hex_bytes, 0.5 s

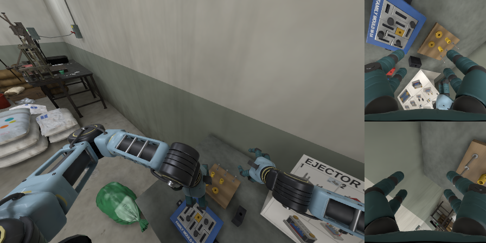R 285 454 298, 9 63 77, -52 69 -50, 70, tips 19 -43 131, 19 43 131, -19 43 131, -19 -43 131. L 61 427 183, 30 93 19, 17 -25 95, 69, tips 19 43 131, 19 -42 131, -19 -43 131, -19 43 131. Base. Camera 624, 0 62 78, 100 0 0

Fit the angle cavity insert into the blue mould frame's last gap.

8008008008008008005F38008008008008008008008008008008008007F081A7BA7B67DA80860B800800800800800800800800800800800800800800800
